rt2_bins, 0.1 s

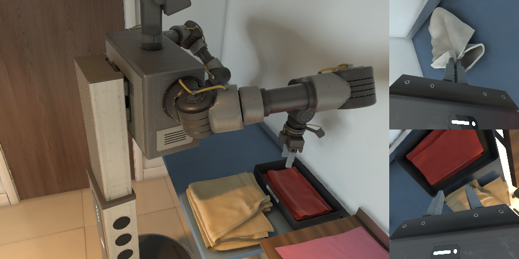R 475 -230 192, 0 0 -100, -49 -87 0, 50. L 554 384 87, 47 48 -74, -52 -53 -67, 4. Base. Camera -294 -863 924, 42 72 -56, 88 -47 5

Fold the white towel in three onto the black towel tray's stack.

0 128 128 128 128 128 128 139 133 120 128 128 128 124 251 128 128 132
